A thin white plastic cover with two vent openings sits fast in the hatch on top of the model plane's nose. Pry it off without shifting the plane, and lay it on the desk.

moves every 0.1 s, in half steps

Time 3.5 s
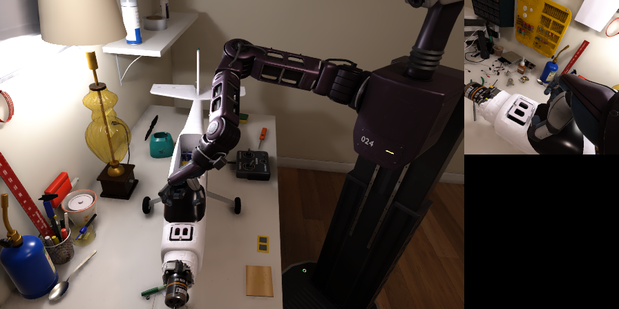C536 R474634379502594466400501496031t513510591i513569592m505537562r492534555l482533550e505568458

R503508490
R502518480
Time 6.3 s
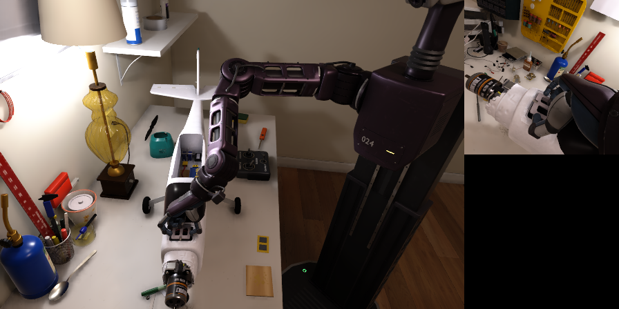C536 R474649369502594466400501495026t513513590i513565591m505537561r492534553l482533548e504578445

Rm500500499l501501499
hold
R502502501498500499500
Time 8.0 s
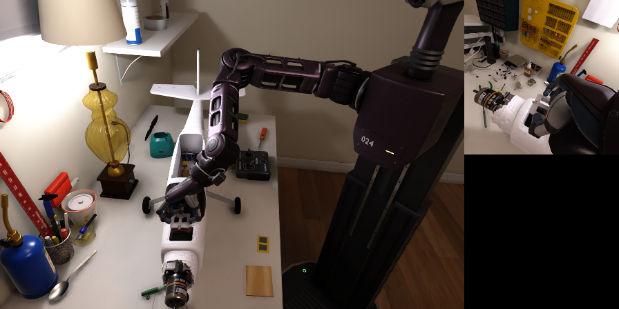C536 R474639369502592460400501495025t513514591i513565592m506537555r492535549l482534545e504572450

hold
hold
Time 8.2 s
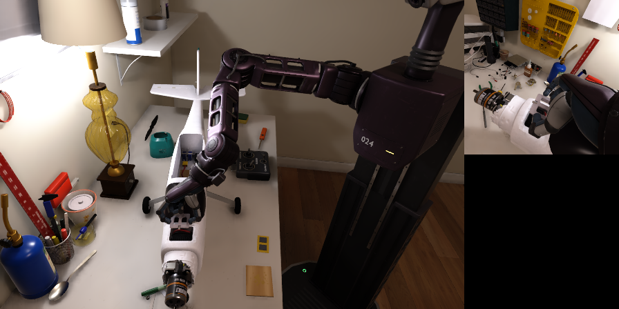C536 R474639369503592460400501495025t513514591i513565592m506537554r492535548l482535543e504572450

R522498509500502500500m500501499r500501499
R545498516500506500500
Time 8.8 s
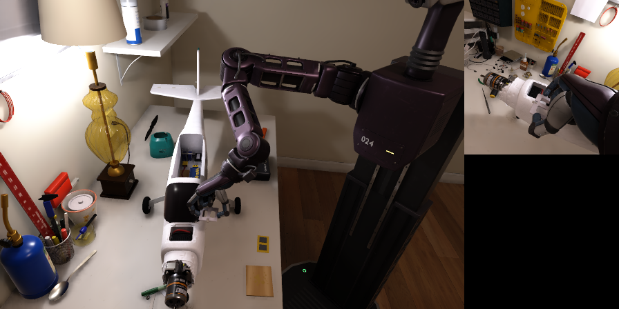C536 R492639377498592461400500506025t514514591i513565592m506538553r492536547l482535543e504573453

R585538550504520501500t501515496i503485495e498518493
R567560555502522501500t501517495i503484493e499522483
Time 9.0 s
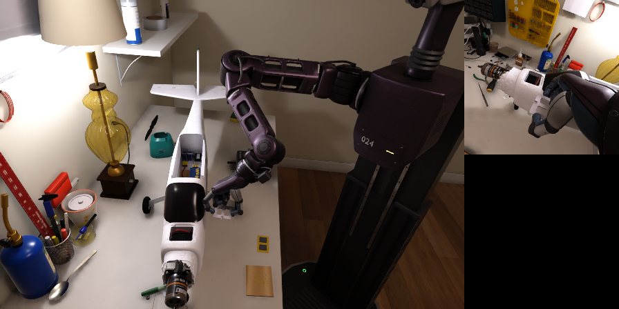C536 R500643382495592462401500513025t514514591i514565592m506538553r492536547l482535543e504574453

R546580555502522499500t501518494i503482492e497518474
R528590554502520501500i502482493e500520466
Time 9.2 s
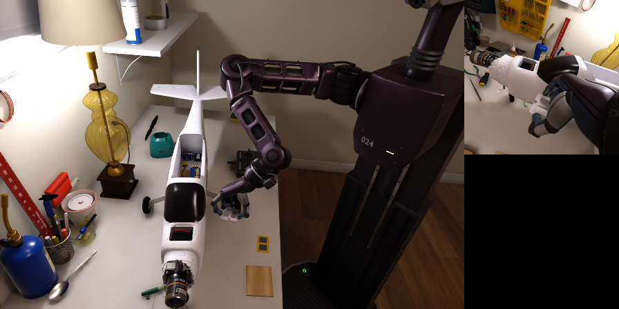C536 R504651387492592463402500520025t514514591i514565592m506538553r492536547l482535543e504577450

R518596553502520501500t501516495i502484494e499526460
R513600554502520501500t500511497i501489497
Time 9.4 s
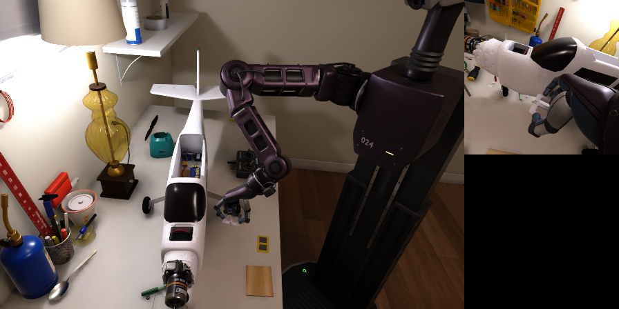C536 R505661392490593464404499526025t514514592i514565592m506538553r492536547l482535543e504579447

R509598548500520500500t500512496i501488496e503548470
R506604543500518500500t500511496i501489496e507562471
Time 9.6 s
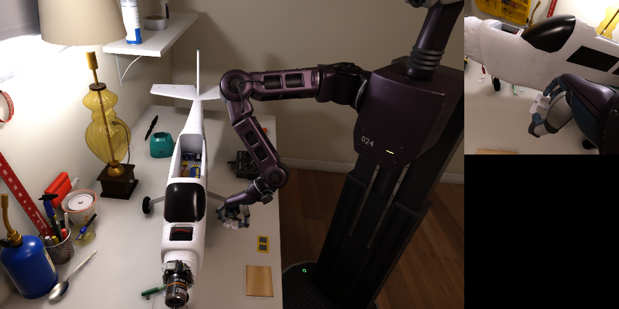C536 R505671397487592464405500533025t514514591i513565592m506538553r492536547l482535543e504584444

R500604535500516500500t500509497i501490497
R497606530502514499500t500511497i502489496
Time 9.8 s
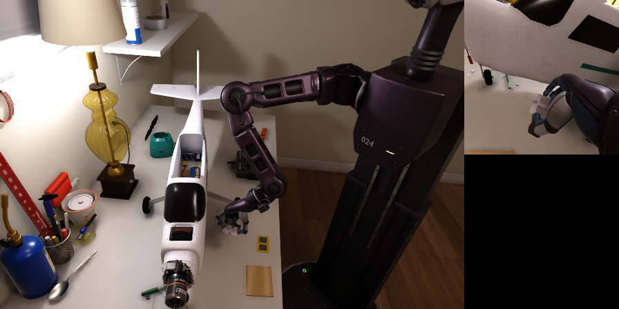C536 R505682401485593465407500538025t514514591i513565592m506538553r492536547l482535543e505591442

R494604525501514498500t500513496i502487495
R496604522500512500500t500515496i502485495
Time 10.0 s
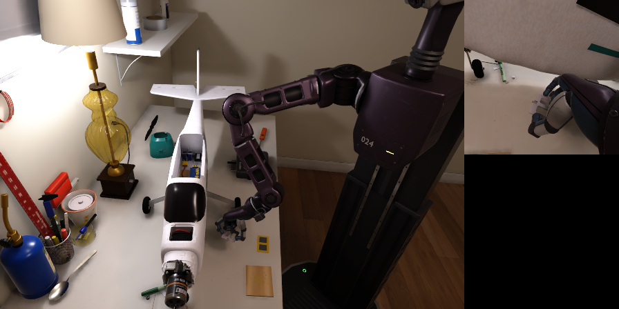C536 R504689402485593466409500541025t514514591i513565592m506538553r492536547l482535543e507599441

R495592515500510500500t501517495i503484494
R497578511500508500500t501519494i503482493
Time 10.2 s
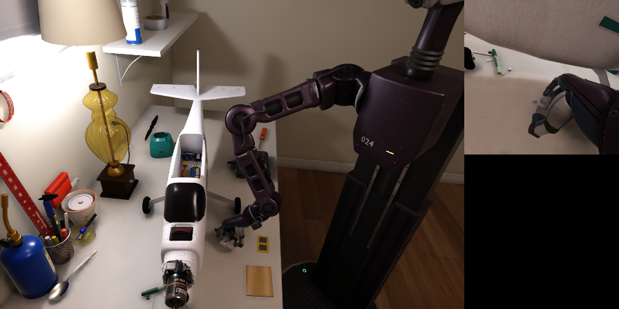C536 R504699404484593466410500544025t514514591i513565592m506538553r492536547l482535543e509606440

R498560506e521542485
R501546502
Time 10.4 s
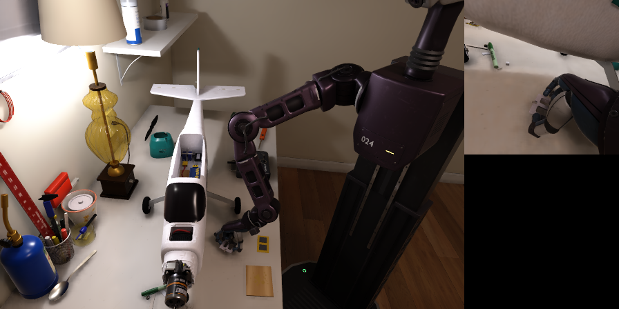C536 R503707405483593466411500546025t514514592i513565592m506538553r492536547l482535543e511611439

R502528501
R502514501
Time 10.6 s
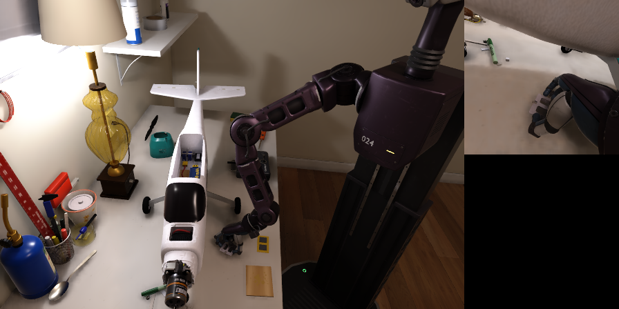C536 R503710405483593466411500546025t514514592i513565592m506538553r492536547l482535543e513613437

R502504501t500514495i502487495
Rt499509497i501492497
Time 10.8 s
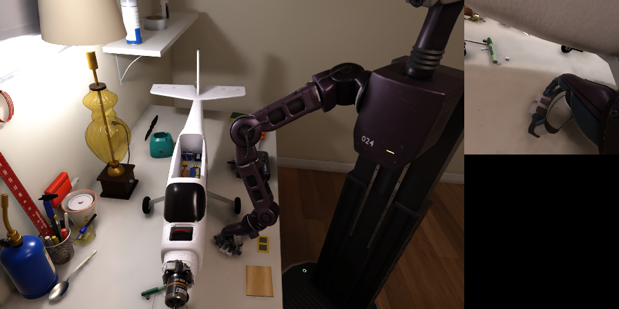C536 R503710405483593466411500546025t514514591i513565592m506538553r492536547l482535543e513614437

hold
hold
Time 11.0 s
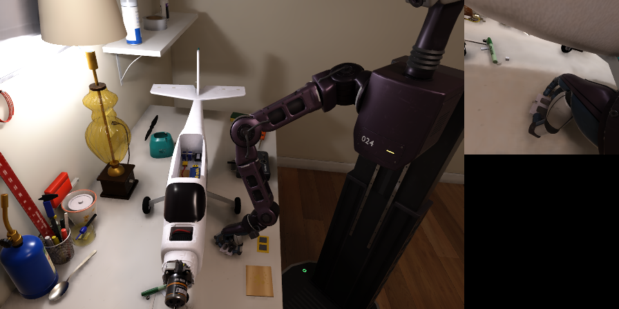C536 R503710405483593466411500546025t513514591i513565592m506538553r492536547l482535543e513614437

R502502499t500508498
R502504499
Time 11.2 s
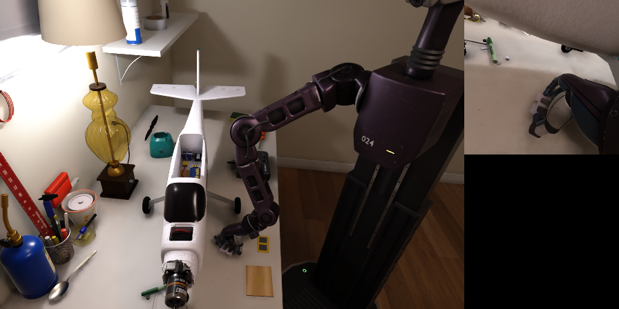C536 R503710405483593466411500546025t513514591i513565591m506538553r492536547l482535543e513614437

R502508499
R502498499t501510498i502489497
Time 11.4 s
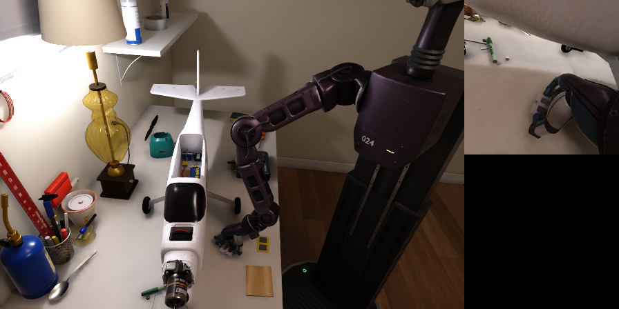C536 R503710405483593466411500546025t513514590i513565591m506538553r492536547l482535543e513614437

hold
hold
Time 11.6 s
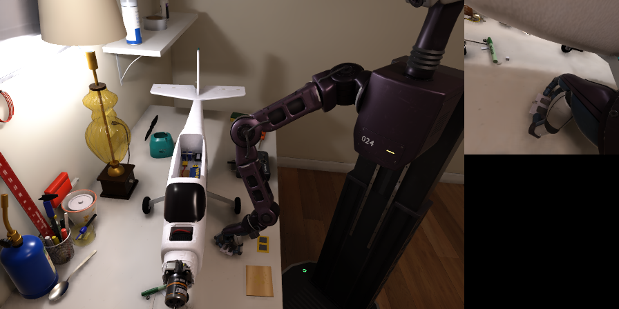C536 R503710405483593466411500546025t513514591i514565591m506538553r492536547l482535543e513614437

hold
hold
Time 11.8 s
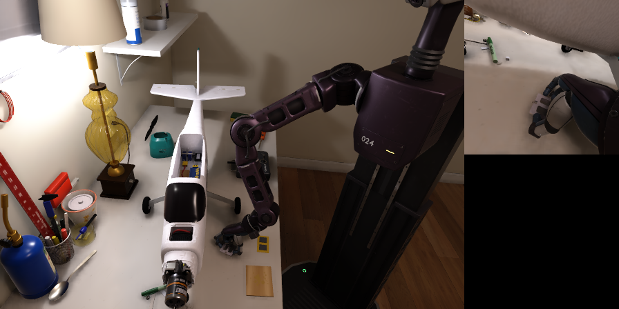C536 R503710405483593466411500546025t513514591i514565591m506538553r492536547l482535543e513614437

hold
R500498500t500505499i500495499
Rt500500499i500499500
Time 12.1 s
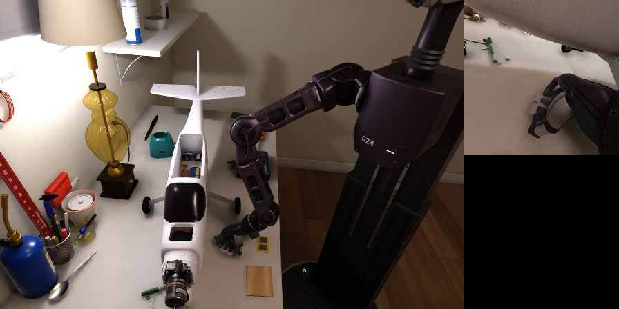C536 R503710405483593466411500546025t513514591i514565591m506538553r492536547l482535543e513614437

R500496500t499498500i500502500
R502494499t499496501i500505500
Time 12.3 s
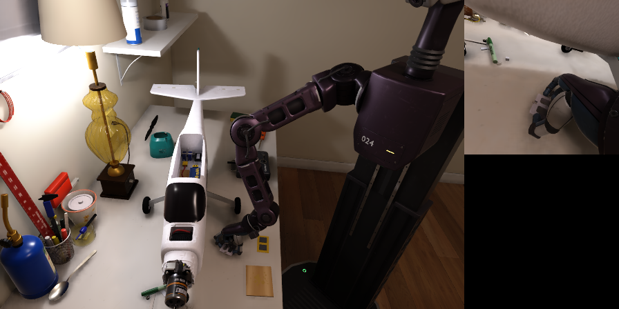C536 R503710405483593466411500546026t513513591i514565591m506538553r492536547l482535543e513614438

R502482499t500492505i500510506m500499502r500500501l500500501
R502468499t500489511i499515513m500500505r500500503l501498502
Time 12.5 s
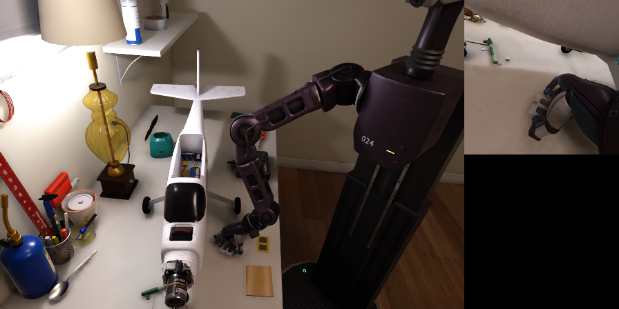C536 R503709405483593466411500546030t512511592i514568592m506538553r492536547l482535543e513613438

R504446501t501484511i500519510m500500505r500498505l500498504
R506430500t500484507i500512505m500500505r500499503l500499503
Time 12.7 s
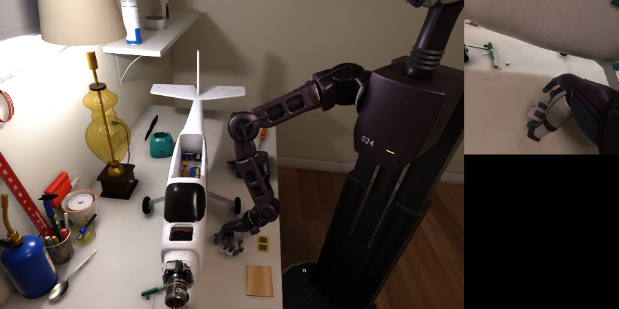C536 R504704405483593466411500546048t513500601i513584603m506537557r492535550l482533545e511610439

R508418500t501490502m500500504r500498503
R511418499t500496500m500499504r500498503l500500501
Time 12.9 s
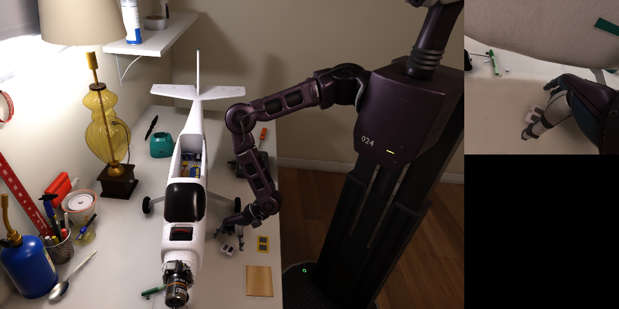C536 R504696405483593466411500546060t513491604i513589604m506537560r492535552l482533547e509604441

R511430499t500499500r500499503l500500501e485450510
R509446498l500500501e489454495
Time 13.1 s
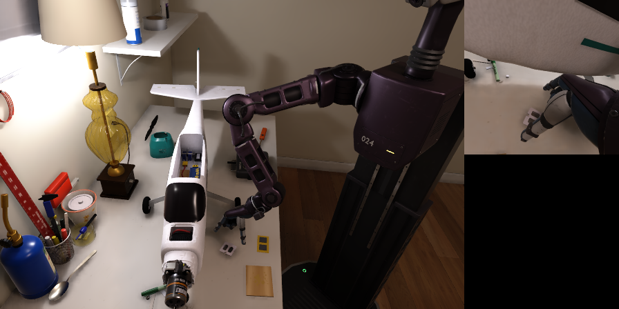C536 R505689405483593466411500546060t513490603i513589604m506536562r492533554l482533547e507599443

R505468497r500501501l501500503e493466489
R502486499t500499500
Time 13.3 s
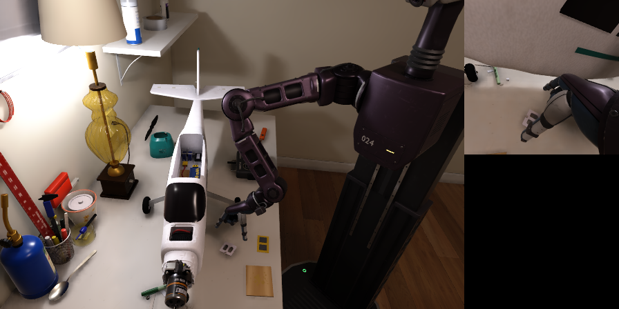C536 R505686405483593466411500546060t513490603i513589604m506536562r492533555l482533548e506595442

hold
hold
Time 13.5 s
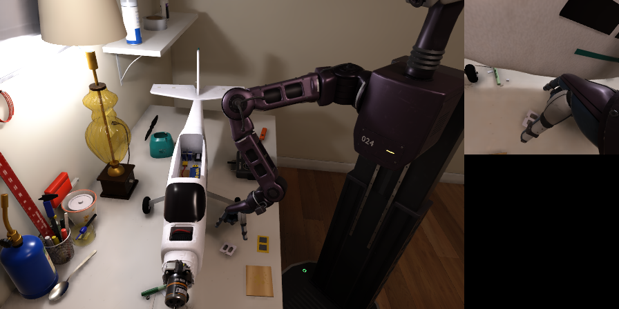C536 R505685405483593466411500546061t513489603i513589604m506536562r492534555l482533550e506595441

hold
hold
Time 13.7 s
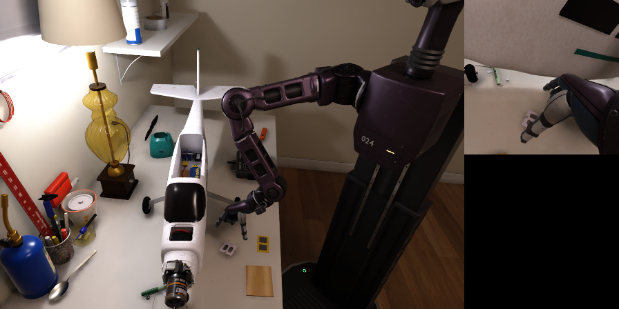C536 R505685405483593466411500546061t513489603i513589604m506536562r492534555l482533550e506595441

hold
hold
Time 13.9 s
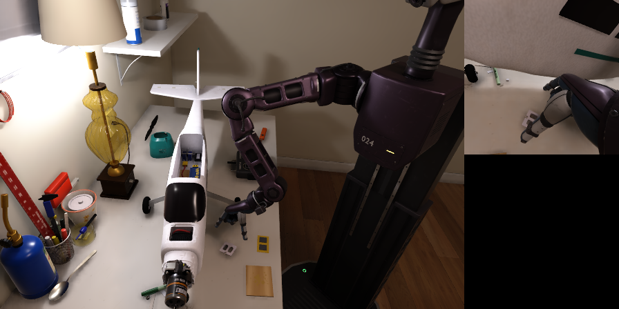C536 R505685405483593466411500546061t513489603i513589604m506536562r492534555l482533550e506595441

hold
hold
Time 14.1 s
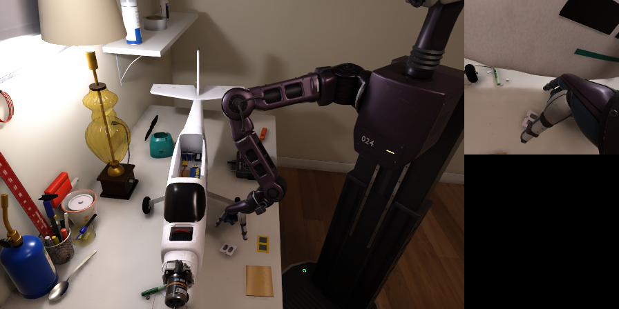C536 R505685405483593466411500546061t513489603i513589604m506536562r492534555l482533550e506595441

done
